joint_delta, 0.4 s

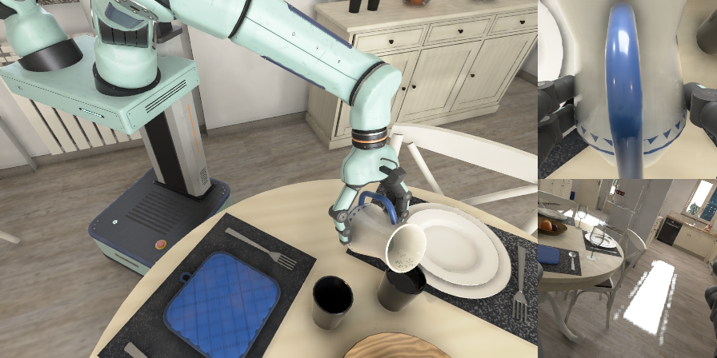R joints 1 25 -9 147 81 82 -129, 469 -19 359, 42 90 -7, 87 -39 29, 152, tips 0 -92 177, 15 90 178, -15 90 178. L joints 44 50 -71 90 67 65 -15, 174 894 115, 23 28 -93, 78 -63 0, 93, tips 0 60 176, 15 -52 178, -15 -57 178. Torso joints 541. Camera 592 874 620, -63 -32 -71, -45 89 0

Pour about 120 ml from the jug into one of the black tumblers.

R501500500500499501500500 L499498499502499501499485t500473497i500523497m500523498
